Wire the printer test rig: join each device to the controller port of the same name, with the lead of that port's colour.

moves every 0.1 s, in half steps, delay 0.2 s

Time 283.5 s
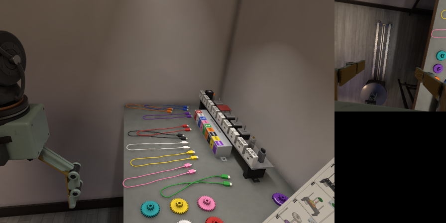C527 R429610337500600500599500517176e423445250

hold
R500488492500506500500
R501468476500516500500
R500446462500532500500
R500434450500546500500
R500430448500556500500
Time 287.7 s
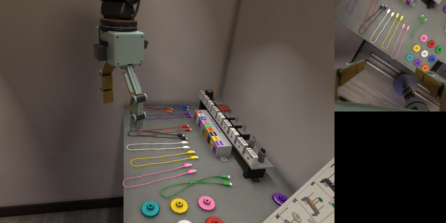C527 R474578400500600501556501417176e436421314

B565525465
B563526464
B561527465
B559528466
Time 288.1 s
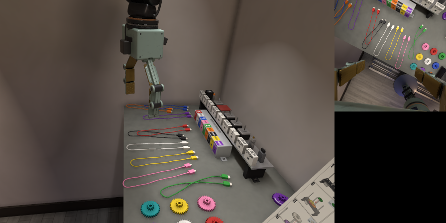C527 R486578420500600500547500412176e439421338

B556528467
B554529467
B551529468
B548529469
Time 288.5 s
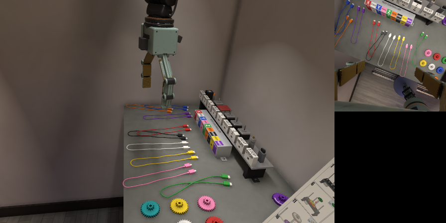C527 R498578437500600500537500407176e443421360

B544528470
B542528471
B539527473
B536526474
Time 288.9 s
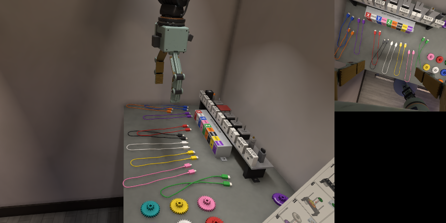C527 R506578448500600500530500405176e445421376

B532524476
B529522478
B525521480
B522520481
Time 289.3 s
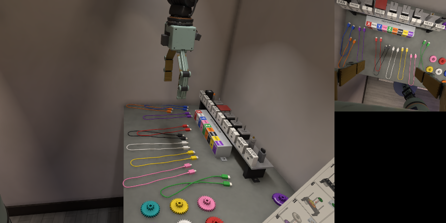C527 R514578457500600500523500403176e448421389

B520517483
B518515485
B514513488
B511511490
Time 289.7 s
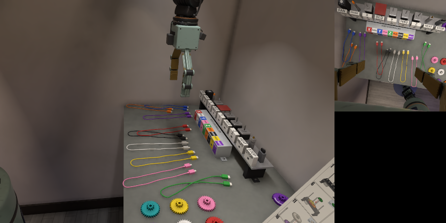C527 R518578461500600500518500402176e449421397

B509508492
B507506494
B504504497
hold
